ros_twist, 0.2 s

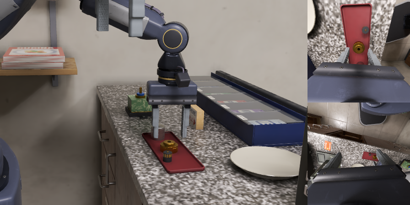R 306 -268 309, 0 0 -100, 0 100 0, 110. L 515 -127 51, 0 1 -100, -91 41 0, 57. Camera 10 -859 348, 51 82 -25, 85 -52 3

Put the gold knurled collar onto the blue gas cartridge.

right_twist: {linear: {x: 0.000, y: 0.000, z: 0.000}, angular: {x: 0.00, y: 0.00, z: 0.00}}
right_gripper: {position: 0.110}
left_twist: {linear: {x: -0.003, y: -0.001, z: -0.076}, angular: {x: 0.00, y: 0.00, z: 0.00}}
left_gripper: {position: 0.057}
